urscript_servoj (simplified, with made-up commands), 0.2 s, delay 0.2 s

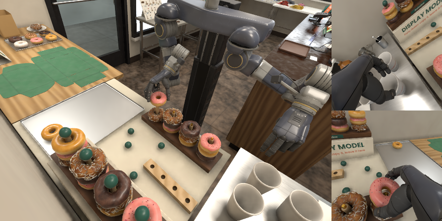R joints -84 19 29 128 -50 -106 72, 361 6 154, 31 39 -86, 78 -62 0, 79, tips 16 1 125, 23 96 126, 6 94 126, -10 42 58, -22 42 52. L joints 98 76 -53 100 84 -91 -5, 375 485 258, 0 0 -100, -100 0 0, 39, tips 15 -20 125, 24 -74 125, 6 -74 125, -10 -40 66, -21 -39 59. Torso joints 582. Base. Camera 868 415 689, -60 -42 -68, -64 76 9
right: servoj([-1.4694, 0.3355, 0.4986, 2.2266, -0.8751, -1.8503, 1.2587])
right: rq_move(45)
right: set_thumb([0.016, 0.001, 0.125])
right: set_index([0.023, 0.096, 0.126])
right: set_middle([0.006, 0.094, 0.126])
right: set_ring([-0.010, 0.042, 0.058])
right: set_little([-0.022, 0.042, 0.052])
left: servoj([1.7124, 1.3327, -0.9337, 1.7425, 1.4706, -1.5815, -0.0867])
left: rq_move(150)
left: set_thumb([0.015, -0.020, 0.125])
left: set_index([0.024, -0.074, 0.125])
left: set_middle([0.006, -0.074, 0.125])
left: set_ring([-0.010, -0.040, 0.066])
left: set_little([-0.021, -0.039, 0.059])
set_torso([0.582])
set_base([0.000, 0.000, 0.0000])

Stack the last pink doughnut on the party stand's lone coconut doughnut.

right: servoj([-1.5086, 0.0917, 0.5108, 2.1623, -0.7421, -1.7168, 1.5270])
right: rq_move(85)
right: set_thumb([0.016, 0.006, 0.125])
right: set_middle([0.006, 0.088, 0.125])
right: set_ring([-0.010, 0.042, 0.057])
right: set_little([-0.021, 0.041, 0.053])
left: servoj([1.7127, 1.3320, -0.9341, 1.7412, 1.4703, -1.5811, -0.0885])
left: set_little([-0.022, -0.039, 0.059])
set_base([0.000, 0.000, -0.0001])
